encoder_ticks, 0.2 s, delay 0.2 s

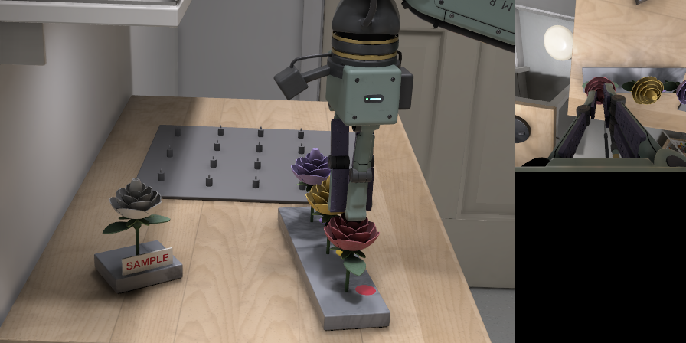R joints -90 108 73 92 71 106 -17, 606 327 977, 0 0 -100, 17 -99 0, 11. Torso joints 574. Base. Camera 702 1134 1327, 0 -93 -37, -100 -1 3
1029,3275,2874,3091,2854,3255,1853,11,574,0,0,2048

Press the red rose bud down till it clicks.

1028,3269,2879,3097,2858,3250,1851,8,574,0,0,2048
